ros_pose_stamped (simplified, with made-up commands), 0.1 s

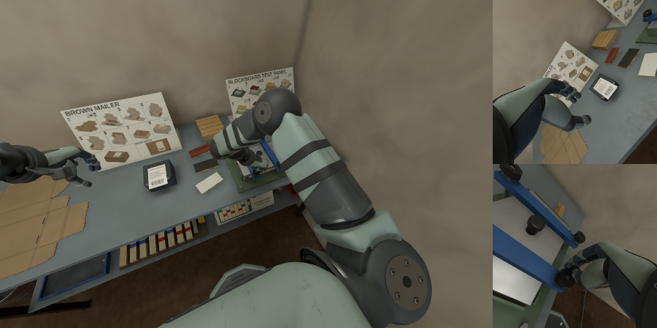R 481 -239 109, 1 -2 -100, -19 -98 2, 0, tips 8 45 94, 21 45 105, 7 48 109, -8 35 49. L 483 241 349, 1 0 -100, -99 17 -1, 36, tips 12 -15 104, 20 -63 105, 6 -63 105, -8 -34 55. Base. Head -23 53. Camera 123 -30 694, 56 -23 -80, -39 -92 0
right_pose: {position: {x: 0.4811, y: -0.2389, z: 0.1092}, orientation: {x: 0.995, y: -0.095, z: 0.009, w: 0.011}}
right_gripper: {position: 0.0000}
right_thumb: {thumb_x: 0.0077, thumb_y: 0.0450, thumb_z: 0.0937}
right_index: {index_x: 0.0206, index_y: 0.0445, index_z: 0.1049}
right_middle: {middle_x: 0.0068, middle_y: 0.0482, middle_z: 0.1086}
right_ring: {ring_x: -0.0081, ring_y: 0.0351, ring_z: 0.0486}
left_pose: {position: {x: 0.4832, y: 0.2415, z: 0.3495}, orientation: {x: -0.645, y: 0.764, z: -0.002, w: 0.002}}
left_gripper: {position: 0.0356}
left_thumb: {thumb_x: 0.0123, thumb_y: -0.0152, thumb_z: 0.1043}
left_index: {index_x: 0.0202, index_y: -0.0632, index_z: 0.1053}
left_middle: {middle_x: 0.0056, middle_y: -0.0635, middle_z: 0.1054}
left_ring: {ring_x: -0.0083, ring_y: -0.0340, ring_z: 0.0550}
base: {forward: 0.0000, left: 0.0000, turn_left: 0.000}
head: {pan: -0.398, tilt: 0.919}

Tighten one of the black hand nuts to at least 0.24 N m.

right_pose: {position: {x: 0.4829, y: -0.2266, z: 0.1074}, orientation: {x: 0.997, y: -0.078, z: 0.003, w: -0.001}}
right_gripper: {position: 0.0437}
right_thumb: {thumb_x: 0.0103, thumb_y: 0.0088, thumb_z: 0.1007}
right_index: {index_x: 0.0200, index_y: 0.0669, index_z: 0.1053}
right_middle: {middle_x: 0.0067, middle_y: 0.0689, middle_z: 0.1101}
right_ring: {ring_x: -0.0081, ring_y: 0.0332, ring_z: 0.0545}
left_pose: {position: {x: 0.4832, y: 0.2431, z: 0.3490}, orientation: {x: -0.645, y: 0.764, z: -0.002, w: 0.002}}
left_gripper: {position: 0.0353}
left_thumb: {thumb_x: 0.0122, thumb_y: -0.0154, thumb_z: 0.1042}
left_middle: {middle_x: 0.0055, middle_y: -0.0637, middle_z: 0.1053}
left_ring: {ring_x: -0.0083, ring_y: -0.0341, ring_z: 0.0546}
